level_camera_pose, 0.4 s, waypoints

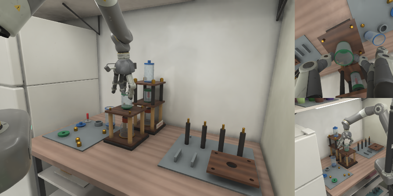R -104 159 829, 6 99 8, -56 -4 83, 51, tips 0 -38 175, 30 105 172, 0 36 178, -30 96 176. Base. Camera 417, 0 21 98, 100 -2 0
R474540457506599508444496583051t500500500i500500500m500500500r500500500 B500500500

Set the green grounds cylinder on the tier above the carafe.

R474542457506599508444496583036t500516496i500503498m500476494
